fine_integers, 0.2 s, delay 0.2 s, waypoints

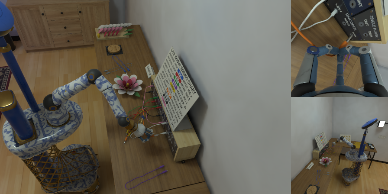R 547 -429 146, 61 -31 -73, -8 -94 34, 0, tips 0 -9 133, 6 3 130, -7 6 134. Base. Camera 49 -1073 1430, 38 56 -74, 86 -51 5
54709,-42912,14578,26354,532,9135,36,0,-916,13287,583,263,13004,-657,611,13370,0,0,0

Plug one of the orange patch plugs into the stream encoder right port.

58720,-44471,8700,26410,899,9321,0,0,161,12480,-403,-225,12200,735,-469,12052,-26,11,-1
